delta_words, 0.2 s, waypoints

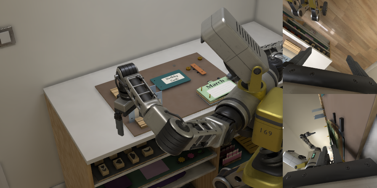R 372 1119 1643, -66 12 -74, 9 99 8, 17. L -82 927 1102, 0 100 0, -60 0 -80, 110. Base. Camera 1172, -3 59 81, 100 5 0

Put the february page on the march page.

R right 14 up 7 away 16 tipaway 1 L right 0 B500500500
